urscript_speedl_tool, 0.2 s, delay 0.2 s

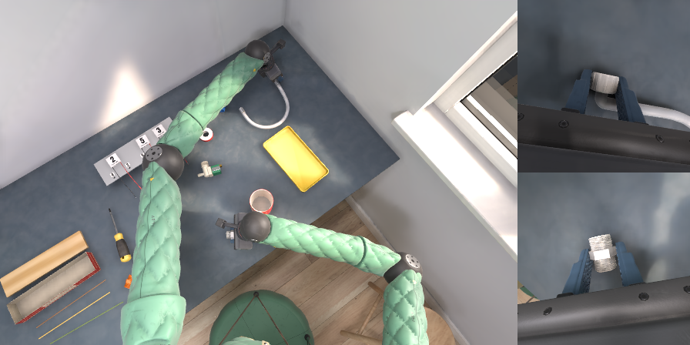R -91 1108 118, -37 93 -1, -3 0 100, 32. L 72 1108 755, 39 90 20, 47 0 -88, 32. Base. Camera 1125, 0 96 30, 100 0 0

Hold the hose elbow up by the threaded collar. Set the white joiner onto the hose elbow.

speedl(in_tool([0.041, 0.002, -0.117, 0.02, 0.02, 0.01]), a=5) # right
rq_move(255) # right
speedl(in_tool([0.049, 0.026, -0.102, 0.00, 0.00, 0.00]), a=5) # left
rq_move(255) # left
set_base([0.000, 0.000, 0.00])
